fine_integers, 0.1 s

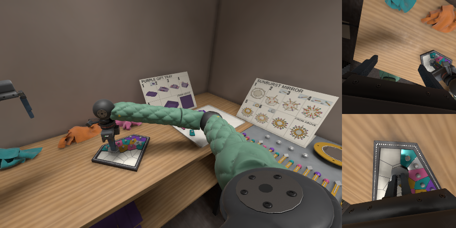R 713 -290 49, 0 0 -100, 81 -59 -1, 11. L 788 -9 295, 0 0 -100, 0 -100 0, 110. Base. Camera 125 -70 552, 59 -64 -49, -74 -68 1
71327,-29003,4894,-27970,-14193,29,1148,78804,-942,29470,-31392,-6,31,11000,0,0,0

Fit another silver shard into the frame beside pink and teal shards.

71286,-28941,3715,-27973,-14191,32,48,78814,-949,29458,-31387,-5,41,11000,-5,-4,-5
